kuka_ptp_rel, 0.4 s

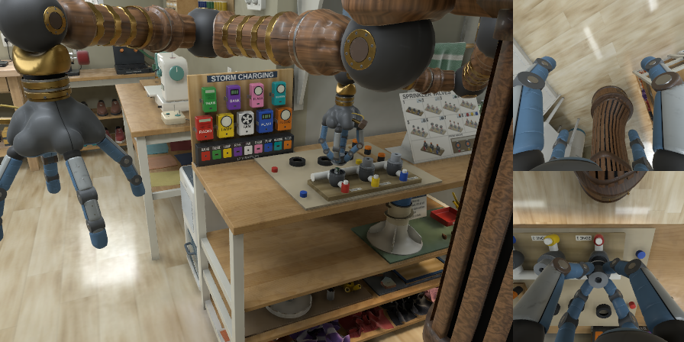R joints 68 66 -99 127 66 -98 34, 515 -269 140, 0 0 -100, 90 43 0, 30, tips 0 -25 178, 24 0 179, 0 25 179, -25 0 178. L joints -5 88 84 123 -92 -96 61, 376 624 327, -1 0 -100, 100 -1 -1, 195, tips 0 110 179, 110 0 179, 0 -110 179, -110 0 179. Torso joints 376. Camera -231 768 639, 68 -60 -41, -66 -75 0

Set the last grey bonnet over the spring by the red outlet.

R: PTP_REL {A1 -0.04, A2 -0.18, A3 -0.25, A4 -0.18, A5 -0.32, A6 0.15, A7 -0.05}
R: GRIP(15.4)
